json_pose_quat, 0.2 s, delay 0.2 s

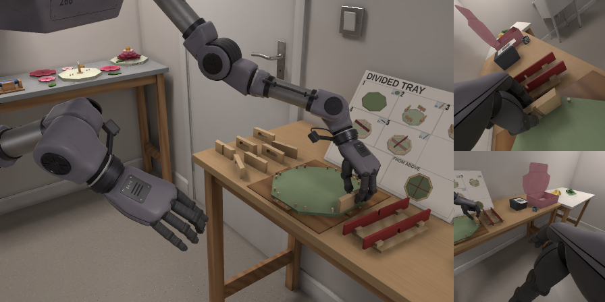R 379 -203 180, 0 50 -86, 100 0 0, 96, tips 15 -12 123, 26 105 124, 5 106 125, -16 106 122, -40 102 103. L 644 232 37, 2 -3 -100, -87 50 -3, 9, tips 15 -35 124, 22 -59 126, 5 -59 125, -12 -43 56, -28 -40 51. Base. Camera 734 -735 610, -38 82 -43, 91 41 -1
{"right": {"position": [0.379, -0.203, 0.180], "rotation": [0.186, -0.683, -0.682, -0.183], "gripper": 0.096, "thumb": [0.015, -0.012, 0.123], "index": [0.026, 0.105, 0.124], "middle": [0.005, 0.106, 0.125], "ring": [-0.016, 0.106, 0.122], "little": [-0.040, 0.102, 0.103]}, "left": {"position": [0.644, 0.232, 0.037], "rotation": [0.002, 0.500, -0.866, 0.019], "gripper": 0.009, "thumb": [0.015, -0.035, 0.124], "index": [0.022, -0.059, 0.126], "middle": [0.005, -0.059, 0.125], "ring": [-0.012, -0.043, 0.056], "little": [-0.028, -0.040, 0.051]}, "base": [0.000, 0.000, 0.000]}

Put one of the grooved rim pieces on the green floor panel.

{"left": {"position": [0.644, 0.232, 0.039], "gripper": 0.012, "thumb": [0.015, -0.033, 0.124], "index": [0.021, -0.060, 0.126], "middle": [0.005, -0.061, 0.126]}}
